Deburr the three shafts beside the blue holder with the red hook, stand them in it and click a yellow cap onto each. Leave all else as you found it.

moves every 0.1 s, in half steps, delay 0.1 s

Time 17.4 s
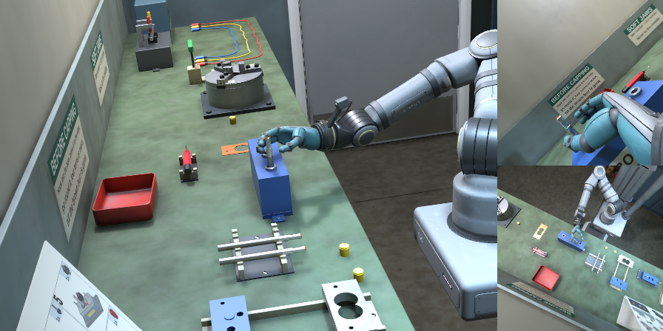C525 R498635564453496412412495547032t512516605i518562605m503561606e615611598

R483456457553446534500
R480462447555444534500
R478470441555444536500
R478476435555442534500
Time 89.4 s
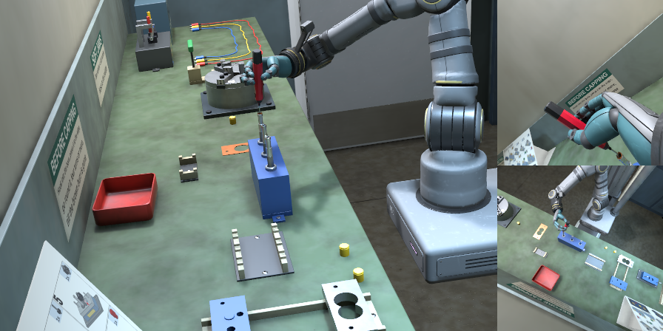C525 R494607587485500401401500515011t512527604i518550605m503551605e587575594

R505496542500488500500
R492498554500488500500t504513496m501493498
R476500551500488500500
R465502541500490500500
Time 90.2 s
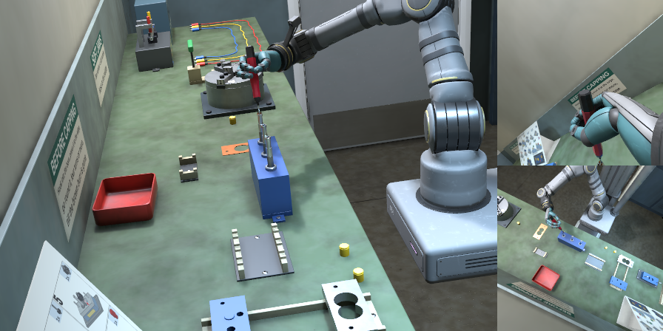C525 R491607597499500400400501501000t514535602i518543603m504546603e583585610

R491496464500490500500t499493503i500505502m500502502
R499496468t500496503i500501502m500499502
R503498478t500498503
Rt500502501i500497501m500496501
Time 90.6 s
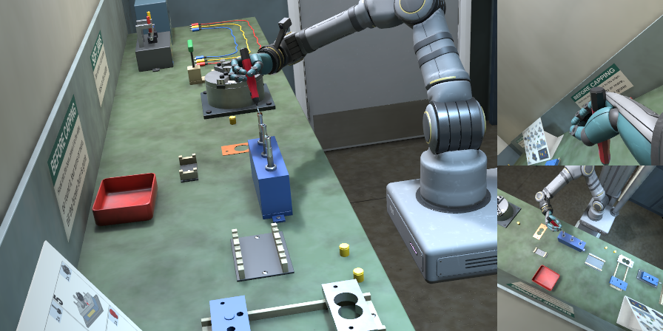C525 R488606593505500400400501495002t513532604i518546605m504546605e580586611

Rt500505500i500496500m500496500
Rt500506498i500496498m500498499
R500500496t501512496i499492497m500497498
R500500492t501509497i499495498m500498499
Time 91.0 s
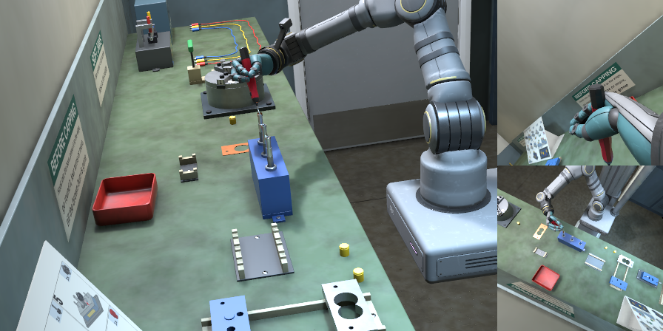C525 R488607592505500400400501495000t513535605i518543605m504542605e580585610

R502500486t501503499i500497499m500499500
R503500480i500497499
R505500474t501503499
R505500470
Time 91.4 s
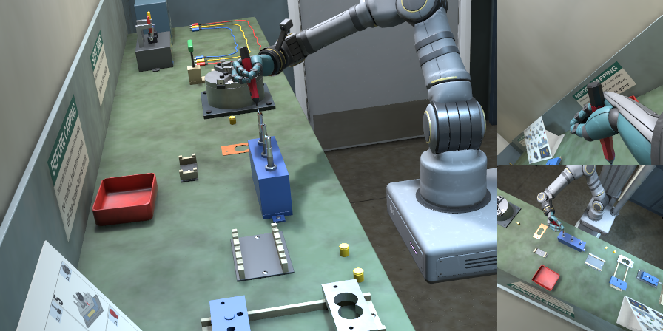C525 R489607590505500400400501495000t512536604i518543605m504542605e581585609

R505502468
R505502468
R505502470
R505502474
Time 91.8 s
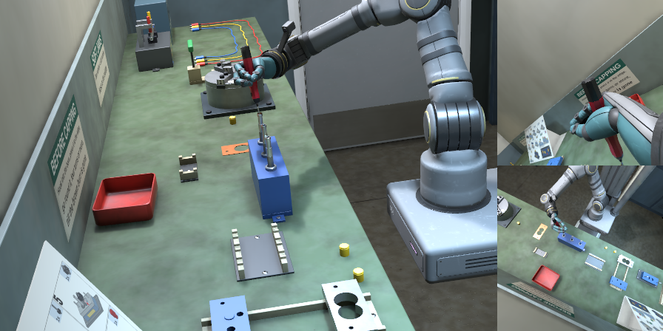C525 R490607585505500400400501495000t512536604i518543605m504542605e582582606

R505500480
R503500484
Ri500498499
hold
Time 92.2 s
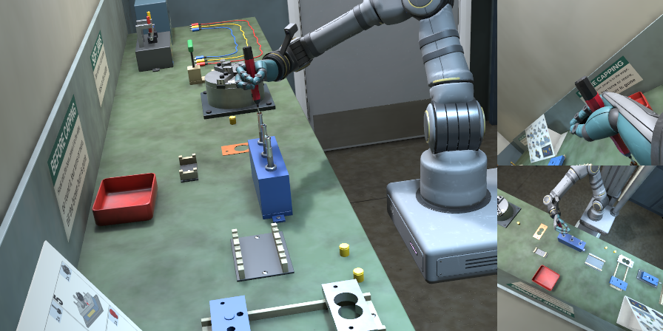C525 R491607582505500400400501495000t512536604i518543605m504542605e583581604

hold
hold
Ri499497499
Rt501500500i499500500m500502500
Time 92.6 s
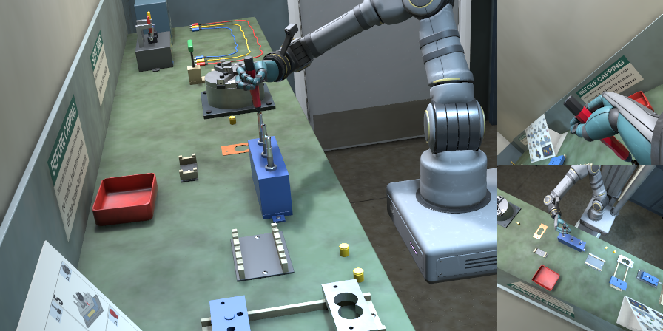C525 R491607581505500400400501495000t512536604i518544605m504542605e583581604

Rt500491501i500508501m500510501
Rt500484500i500516500m500517500
Rt500483500i500516500m500516500
hold
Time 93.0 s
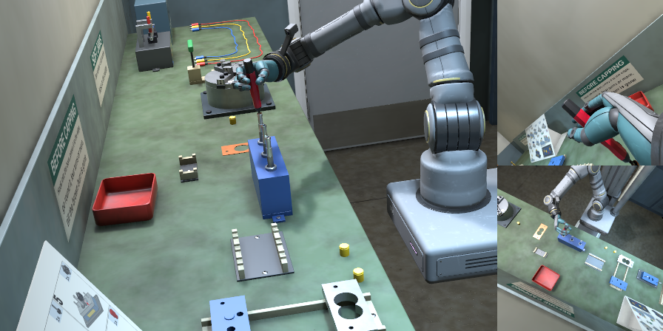C525 R491607581505500400400501495016t512525605i517554606m504554605e583581604

Rm500505500
hold
hold
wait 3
R500500502
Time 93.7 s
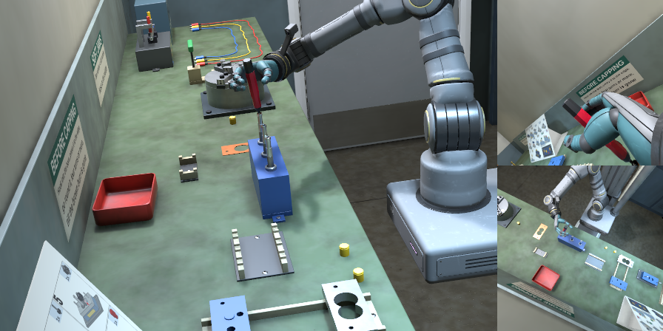C525 R491607581505500400400501495032t512517604i517561606m504562605e583581604

R500502506502504500500
R500504512504506498500
R501508520508510498500
R501510526510514496500
R501512532512516496500
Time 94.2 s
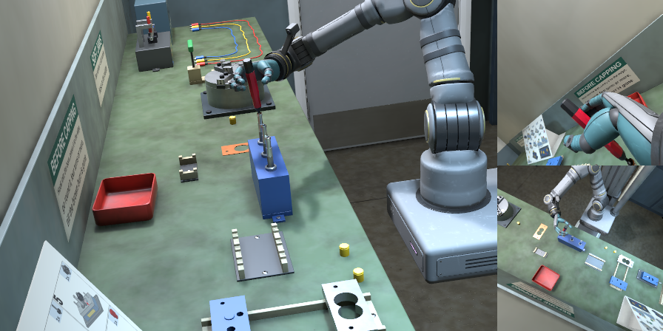C525 R491608583502502400400501498032t512517604i517561606m504562605e583580603

R501512534512518496500
R501512532512516496500
R501510528510514496500
R501506518
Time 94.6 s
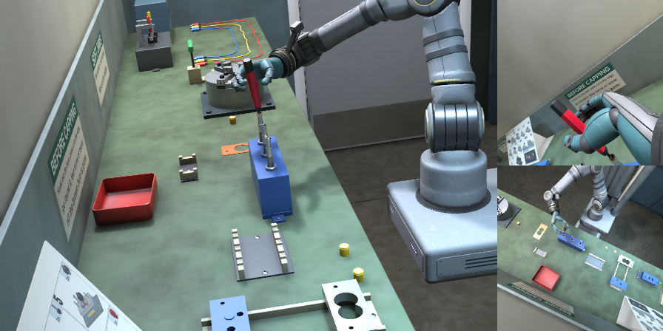C525 R491610588492509401400503508032t512517604i517561606m504562605e585578600

R500504510504506498500
R500502504502502500500
hold
hold
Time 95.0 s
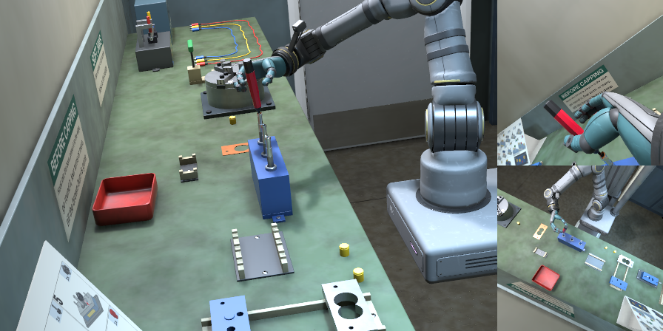C525 R491611591488512401401504512032t512517604i517561606m504562605e585577598

R494498496502488496500
R492496494506478492500
R488496492508468490500
R488496492510464488500
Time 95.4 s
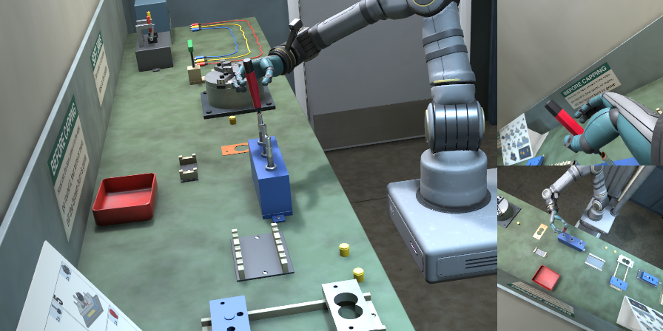C525 R491611590496514401400506505032t512517604i517561606m504562605e584578600

R488498492508464488500
R490498492508468488500
hold
R496500496504490496500
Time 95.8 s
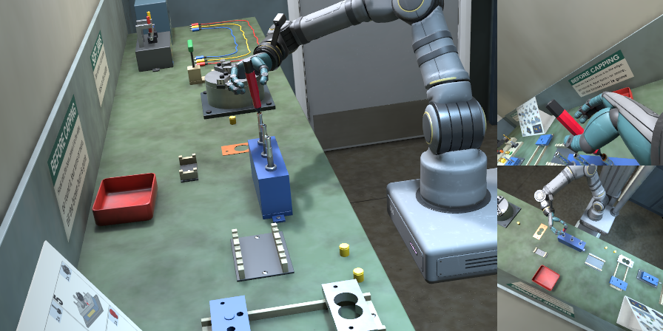C525 R490610589516519403402512486032t512517604i517561606m504562605e578583606

hold
hold
R500500500
hold
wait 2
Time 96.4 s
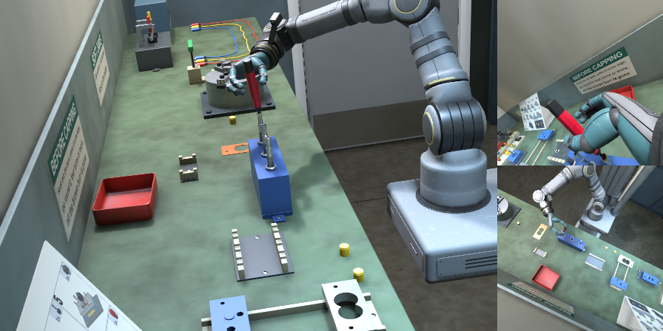C525 R490611589519520404402513483032t512517604i517561606m504562605e577584607

R500498500
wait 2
Rt500506500i500494500m500495500
hold
Ri500493500m500495500
Rt500504500i500493500m500495500
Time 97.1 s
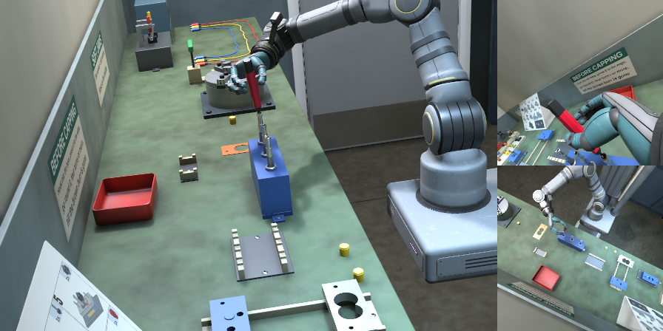C525 R490610589519520404402513483023t513521604i517556606m504558605e577584607

Rt500504500i500493500m500495500
Rt500504500i500493499m500495500
Rt500499500i500498499m500495500
Rm500495500
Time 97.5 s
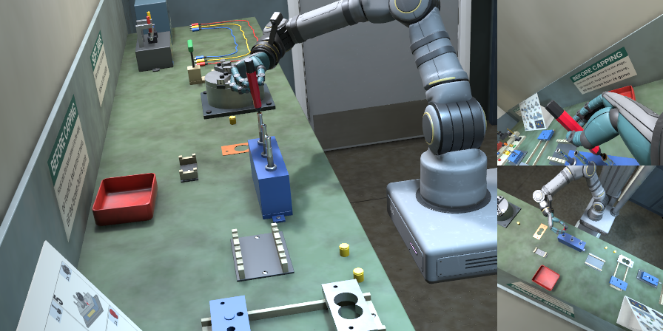C525 R490610589519520404402513483016t512523605i517551606m504552605e577584607

Rt501505499i500496499m500500499
Rt501513497i500493498m500499499
Rt502519495i500489497m500497498
Rt502519494i499488496m500495498
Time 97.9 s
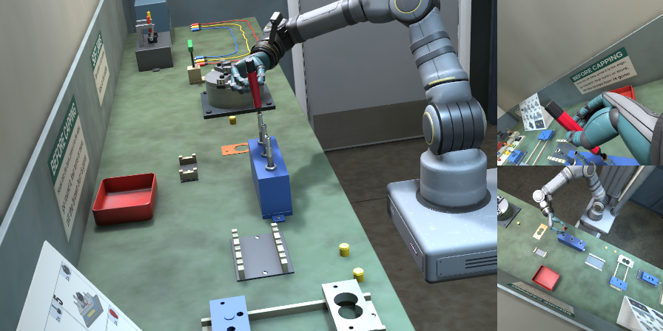C525 R490610589519520404402513483014t513524605i518550606m504551605e577584607

Ri499487495
hold
hold
hold
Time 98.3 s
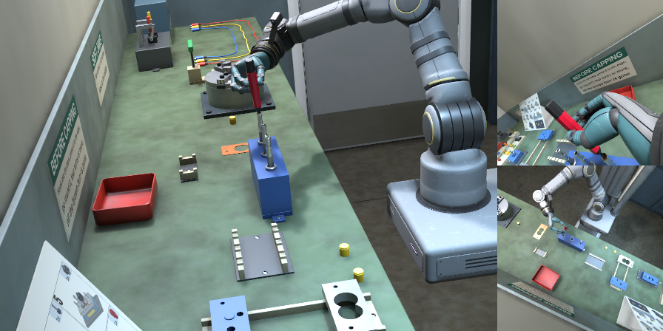C525 R490610589519520404402513483013t513525605i518549606m503551605e577584607

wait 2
R500494502494510504500
R502492504490520508500
R504488506484530511500
R506486508482536513500
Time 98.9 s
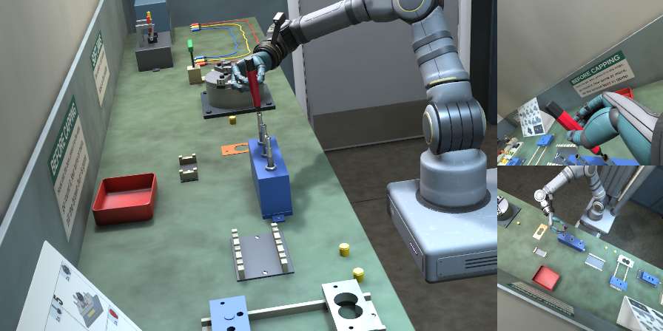C525 R490610589512517402401510489013t513525605i518549606m503551605e578583606

R508486508480540513500
R508486510482540513500e539474457
R508490508482536511500
R508492508486530510500
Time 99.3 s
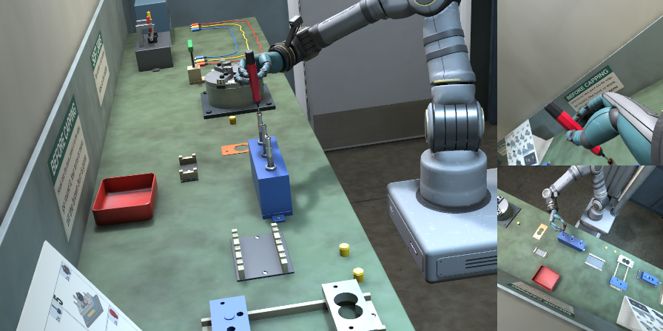C525 R491607590489506401401503511013t513525605i518550606m503550605e585578600

R504494506490520508500
hold
hold
R498500500
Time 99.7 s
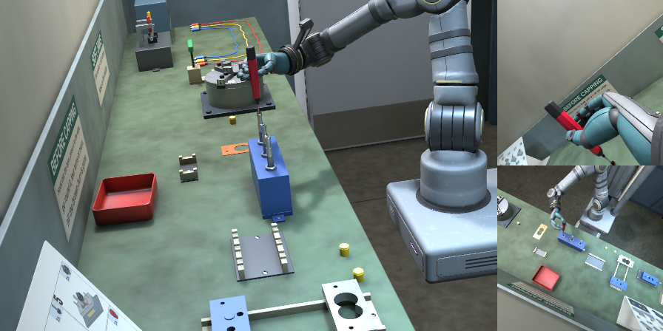C525 R491606591478500402402500522013t513524605i518550606m503550605e588576595

hold
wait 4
R498502500
Rt500517495i499486495
hold
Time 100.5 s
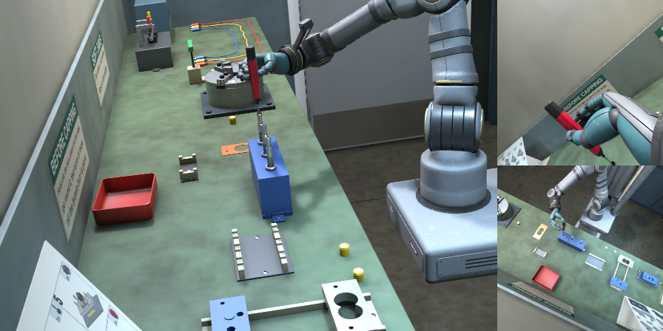C525 R491606591478500402402500522013t513524605i518550606m503550605e588576595

hold
hold
R494502496500496500500
R492504492500494498500
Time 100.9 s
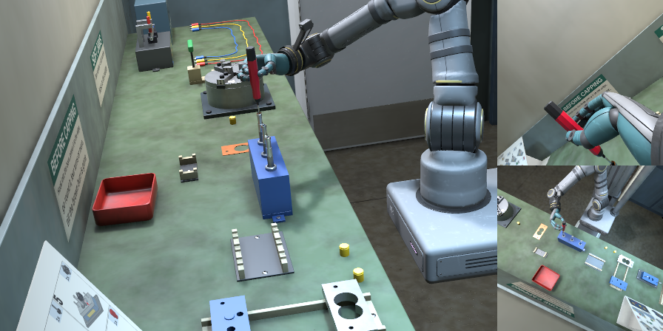C525 R491606591478500402402500522013t513524605i518549606m503550605e588576595

R499506484500490498500
R513506480500490500500
R525504481500490500500t500518494m500498499
R530502489500490500500
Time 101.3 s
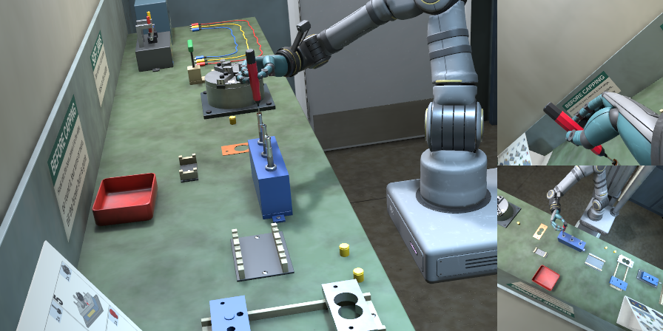C525 R491607589483500402402500517013t512524605i518549606m503550605e587577597

R526500507500488500500
R517498523500488500500
R503496542500488500500t505517495m501495499
R490496552500488500500
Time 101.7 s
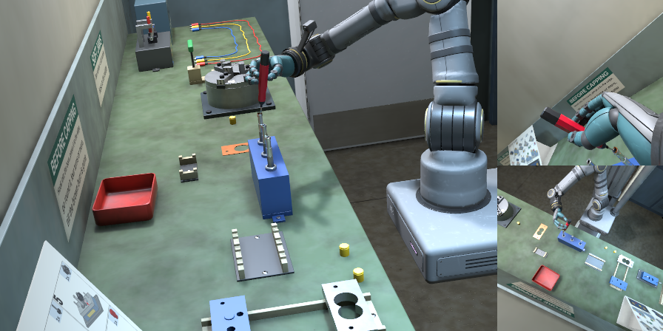C525 R496607589489500401401500511013t509525604i518549606m503552605e588577597

R474500549500488500500
R465502541500490500500
R457504525500490500500
R458504511500490500500
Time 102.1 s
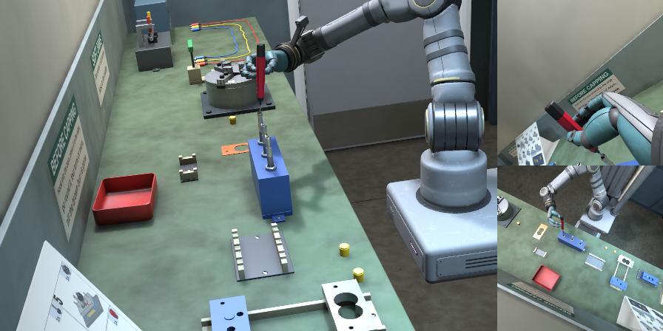C525 R494607597496500400400500504013t512524605i518549606m504551606e586583607

R464502493500490500500
R475500479500490500500
R491496462500490500500
R506496452500490500500t499518494i499486494m499499499
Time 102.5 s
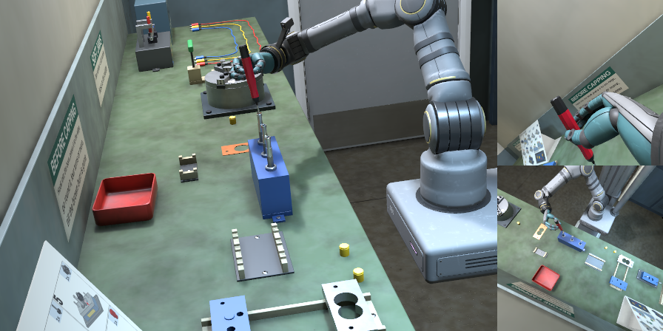C525 R488607597502500400400500498013t515524605i518549606m504549605e580587612

R522498451500490500500
R531500457500490500500
R537502473500490500500
R536500489500490500500
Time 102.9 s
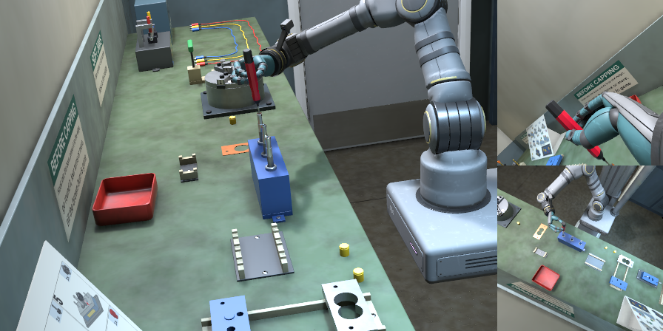C525 R491607590508500400400500492013t513524605i517549606m503550605e581585609

R530500505500488500500
R521500517500488500500
R505498532500488500500m501495499
R489496544500488500500
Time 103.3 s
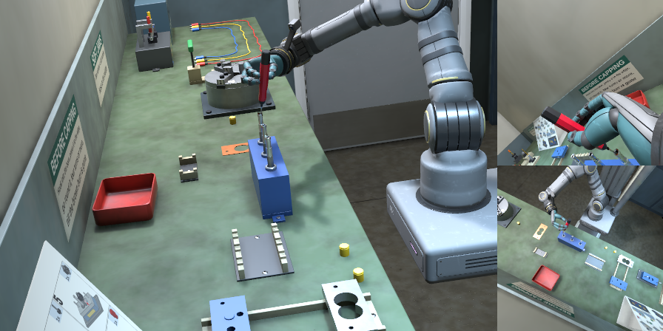C525 R496607589514500401401500486013t510525604i517549606m503552605e583584609

R470498549500488500500
R459502543500488500500
R453504525500488500500t505517495
R454504507500490500500
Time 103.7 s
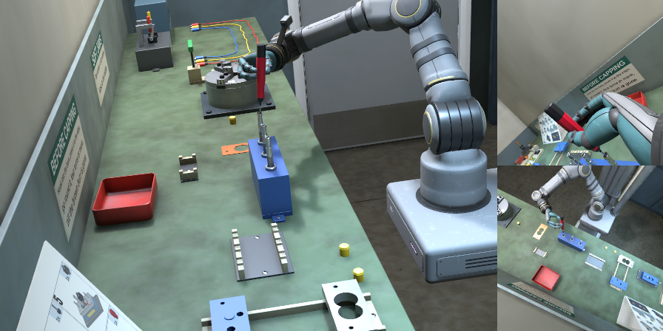C525 R493607597521500402402500479013t510524605i517549606m504551606e577590615

R462502491500490500500
R471500483500490500500
R489498470500490500500
R505496458500490500500t500518494m500499499
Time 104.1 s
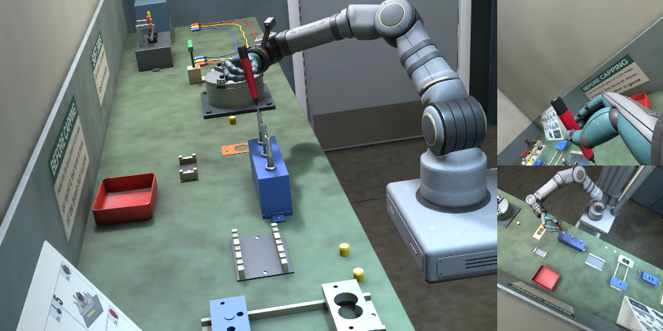C525 R487607597527500404404500473013t514524605i517549606m504549605e570596618

R525498453500490500500
R537498455500490500500
R543500473500490500500
R540500491500490500500
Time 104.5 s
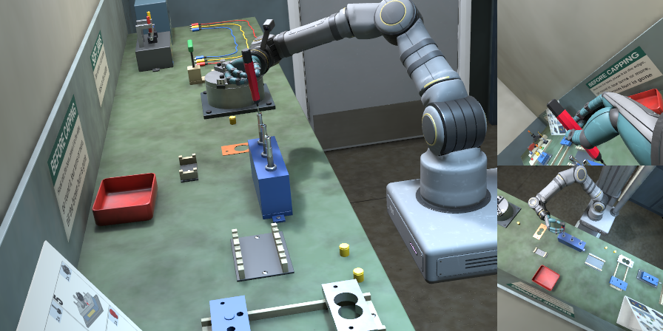C525 R490607590533500405405500467013t514524605i517549606m504550605e571593616

R536502505500488500500
R526502515500488500500
R503498524500488500500
R479496531500488500500m500495498
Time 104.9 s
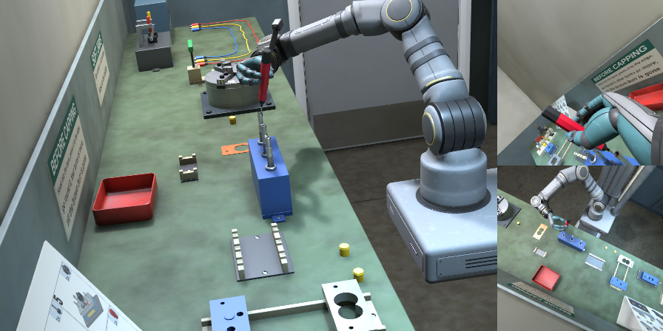C525 R496607590538500408408500462013t511525604i517549606m504552605e573592615

R461496521500488500500
R456498507500488500500
R468498497
R482498495
